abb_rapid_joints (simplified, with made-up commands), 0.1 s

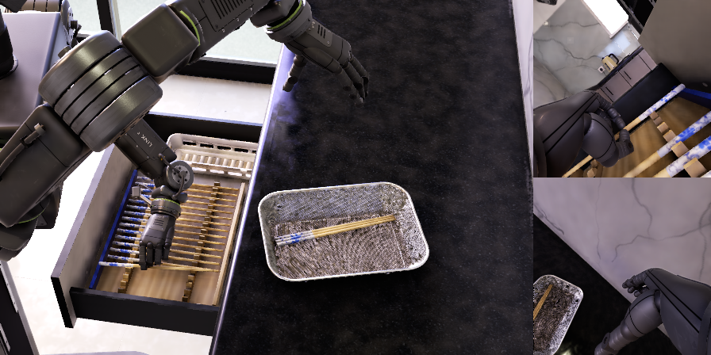R joints 147 16 -121 96 -73 71 -102, 509 -34 659, -1 0 -100, 98 -17 -1, 81, tips 13 -10 103, 18 89 104, 3 90 105, -11 90 102, -24 88 86. L joints -4 40 -46 76 -65 64 55, 197 140 45, -16 -48 -86, 20 84 -50, 0, tips 15 -31 90, 16 -45 91, 6 -37 53, -9 -35 48, -18 -35 43. Torso joints 787. Base. Camera 371 -892 1362, 5 70 -71, 100 -6 1
T_ROB_R: MoveAbsJ [147.3,16.2,-120.6,95.5,-72.6,70.8,-101.6], v10, fine, tool0;
T_ROB_R: g_MoveTo 80.6;
T_ROB_R: Set_thumb [12.5,-10.4,103.3];
T_ROB_R: Set_index [17.7,89.0,104.3];
T_ROB_R: Set_middle [3.3,89.6,105.3];
T_ROB_R: Set_ring [-10.5,89.9,102.2];
T_ROB_R: Set_little [-23.7,87.8,85.8];
T_ROB_L: MoveAbsJ [-3.6,39.9,-45.6,76.3,-65.4,63.7,55.4], v10, fine, tool0;
T_ROB_L: g_MoveTo 0.0;
T_ROB_L: Set_thumb [15.0,-31.2,90.2];
T_ROB_L: Set_index [15.8,-45.1,91.2];
T_ROB_L: Set_middle [5.6,-37.3,53.0];
T_ROB_L: Set_ring [-8.8,-35.5,47.6];
T_ROB_L: Set_little [-18.3,-34.7,43.0];
Set_torso [787.1];
Set_base [0.0,0.0,0.0];

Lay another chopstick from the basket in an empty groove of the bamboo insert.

T_ROB_L: MoveAbsJ [-1.1,36.2,-48.6,74.0,-68.1,63.4,57.8], v150, fine, tool0;
T_ROB_L: Set_thumb [15.5,-35.1,87.9];
T_ROB_L: Set_index [16.8,-40.2,87.9];
T_ROB_L: Set_ring [-8.9,-35.6,47.5];
T_ROB_L: Set_little [-17.8,-34.7,43.7];
